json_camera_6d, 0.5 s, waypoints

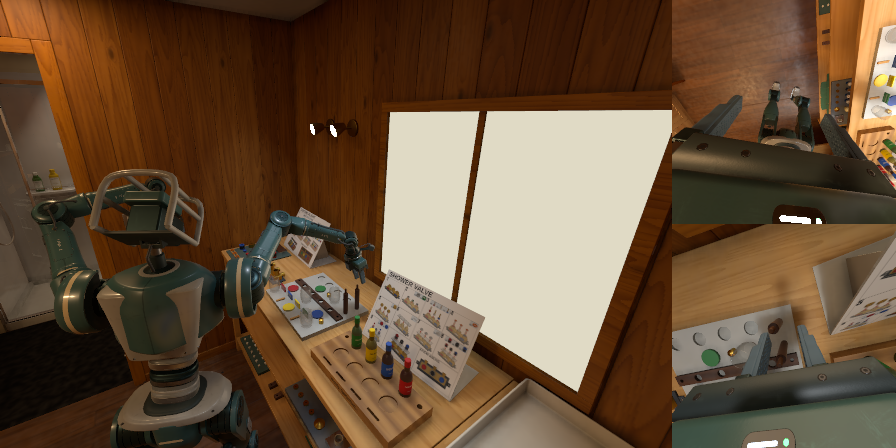R 107 245 1359, 23 85 47, 53 29 -79, 38. L -669 55 1192, 0 94 34, 99 -6 15, 110. Base. Camera 893, 0 -94 -34
{"right": {"position": [0.107, 0.245, 1.359], "rotation": [0.814, -0.432, 0.387, 0.533, 0.294, -0.793], "gripper": 0.038}, "left": {"position": [-0.669, 0.055, 1.192], "rotation": [-0.163, -0.338, 0.927, 0.987, -0.058, 0.152], "gripper": 0.110}, "base": [0.000, 0.000, 0.000]}

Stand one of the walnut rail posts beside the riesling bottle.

{"right": {"position": [0.102, 0.256, 1.391], "rotation": [0.815, -0.429, 0.389, 0.534, 0.297, -0.792], "gripper": 0.038}, "left": {"position": [-0.669, 0.055, 1.192], "rotation": [-0.163, -0.337, 0.927, 0.987, -0.058, 0.152], "gripper": 0.110}, "base": [0.000, 0.000, 0.000]}
